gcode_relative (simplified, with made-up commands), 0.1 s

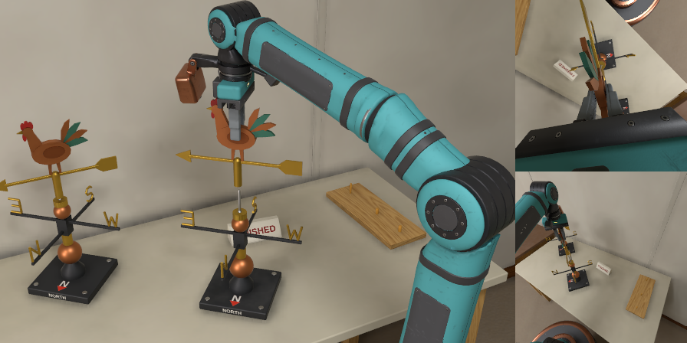R 527 2 427, 0 0 -100, -55 84 0, 18. Camera -389 770 992, 65 -59 -48, -67 -74 -1

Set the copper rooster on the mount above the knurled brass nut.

G91 G1 X-0.1 Y-0.3 Z-3.3 A0.0 B0.0 C0.0 S0.5
